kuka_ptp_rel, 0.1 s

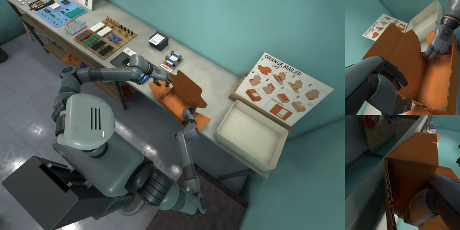R joints 6 45 -39 115 7 -26 -38, 583 -133 837, 87 -13 -48, 14 99 -1, 0, tips 14 41 122, 24 55 124, 6 55 124, -13 55 120. L joints 35 62 -34 128 63 -57 8, 546 101 978, 20 -8 -98, -58 79 -18, 26, tips 17 -27 123, 25 -69 125, 6 -71 124, -15 -70 121. Torso joints 615. Base. Camera 55 -236 1775, 41 19 -89, 59 -80 10

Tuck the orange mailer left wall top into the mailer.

L: PTP_REL {A1 -0.22, A2 0.16, A3 0.20, A4 -0.05, A5 0.64, A6 0.50, A7 -1.07}
L: GRIP(29.2)
